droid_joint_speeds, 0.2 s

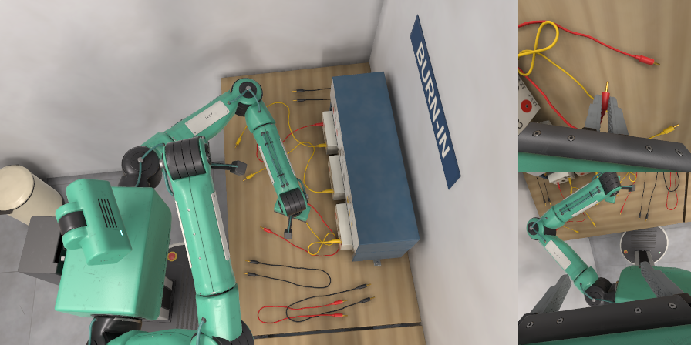R joints 128 -1 -60 83 -53 103 -83, 314 147 650, -3 26 -97, 11 -96 -26, 110. L joints 77 48 -93 114 75 -88 -40, 502 229 83, -2 11 -99, -95 29 6, 11. Torso joints 706. Base. Camera 529 -246 1611, -9 38 -92, 100 5 -8

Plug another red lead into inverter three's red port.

[0.00, 0.00, 0.00, 0.00, 0.00, 0.00, 0.00, 0.00, -0.06, 0.07, 0.08, 0.03, -0.32, 0.18, 1.53, 1.00, 0.000, 0.000, 0.000, 0.00]
